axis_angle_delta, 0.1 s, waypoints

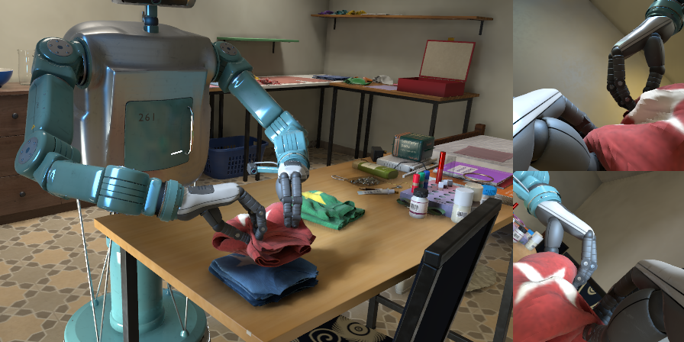R 701 -148 107, 31 54 -79, 40 68 62, 3, tips 14 41 123, 16 59 125, 3 59 125. L 697 -52 107, 47 -40 -79, -60 51 -62, 0, tips 16 -43 122, 18 -59 125, 4 -56 124. Base. Camera 1267 -648 440, -71 64 -28, 66 75 4

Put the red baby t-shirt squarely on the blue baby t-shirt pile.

right position: 0.5 -0.1 -0.6; rotation: 0.03 0.84 0.54 0.5; gripper: 0.0; thumb: 0.4 2.4 -1.2; index: 0.4 -1.9 -0.8; middle: 0.1 -1.1 -0.5
left position: 0.6 0.0 -0.6; rotation: 0.05 -0.39 0.92 0.6; gripper: 0.0; thumb: 0.3 -2.3 -1.1; index: 0.2 2.1 -0.9; middle: 0.0 0.7 -0.3
base: 0.0 0.0 0.0
